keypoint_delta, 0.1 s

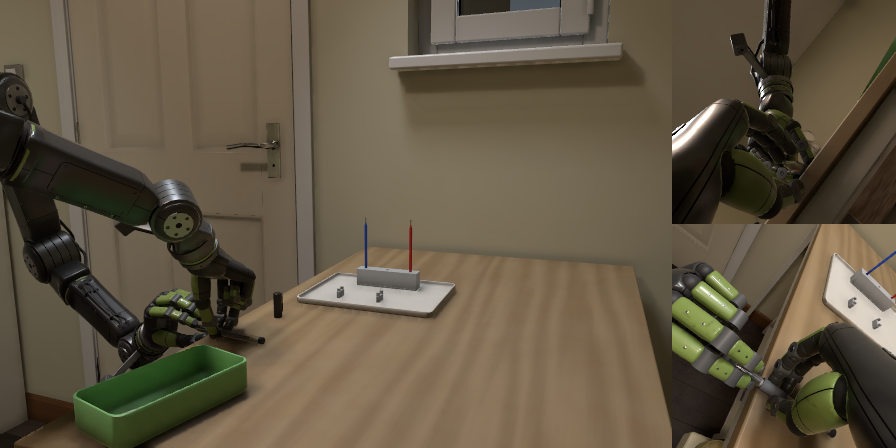R -183 303 857, 0 100 1, 44 -1 90, 6, tips 16 36 124, 24 57 124, 7 56 125, -10 43 56, -22 42 51. L -221 313 881, 88 0 -48, 20 90 37, 24, tips 15 -27 124, 24 -66 126, 7 -66 126, -9 -40 65, -22 -40 59. Base. Camera 317, 0 17 99, 100 2 0

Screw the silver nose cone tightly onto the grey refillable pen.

R498511499502499506496500495t502530487i497487495m498486493r500500500l500500500 L500501496492503486509495519t500500500i500500500m500500500r500500500l500500499 B500500500
